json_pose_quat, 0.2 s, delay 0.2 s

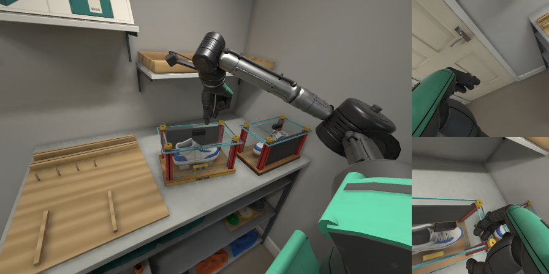R 480 -417 263, 1 0 -100, 46 -89 1, 37, tips 15 21 124, 24 73 126, 7 73 125, -10 40 66, -21 39 60. L 443 427 422, 0 1 -100, -100 0 0, 96, tips 15 12 123, 21 -106 124, 4 -106 125, -13 -107 122, -28 -104 102. Base. Head -42 26. Camera 128 -61 493, 61 -60 -52, -66 -75 9
{"right": {"position": [0.480, -0.417, 0.263], "rotation": [0.003, 0.972, 0.235, 0.002], "gripper": 0.037, "thumb": [0.015, 0.021, 0.124], "index": [0.024, 0.073, 0.126], "middle": [0.007, 0.073, 0.125], "ring": [-0.010, 0.040, 0.066], "little": [-0.021, 0.039, 0.060]}, "left": {"position": [0.443, 0.427, 0.422], "rotation": [0.002, -0.708, 0.707, 0.002], "gripper": 0.096, "thumb": [0.015, 0.012, 0.123], "index": [0.021, -0.106, 0.124], "middle": [0.004, -0.106, 0.125], "ring": [-0.013, -0.107, 0.122], "little": [-0.028, -0.104, 0.102]}, "base": [0.000, 0.000, 0.000], "head": [-0.728, 0.451]}

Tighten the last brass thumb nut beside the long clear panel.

{"right": {"position": [0.516, -0.336, 0.249], "rotation": [0.003, 0.923, 0.385, 0.001], "thumb": [0.015, 0.020, 0.124], "index": [0.024, 0.072, 0.126]}}
